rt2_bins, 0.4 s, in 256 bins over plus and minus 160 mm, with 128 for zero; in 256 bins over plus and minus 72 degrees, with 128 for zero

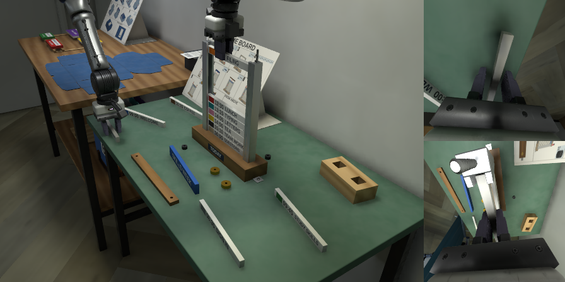R 477 33 1032, 0 1 -100, 100 0 0, 11. L 219 323 734, 0 -1 -100, -100 6 0, 32. Camera -94 -813 1337, 46 73 -50, 85 -53 1

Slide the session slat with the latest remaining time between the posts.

0 128 128 62 128 127 128 254 128 128 128 128 128 128 254
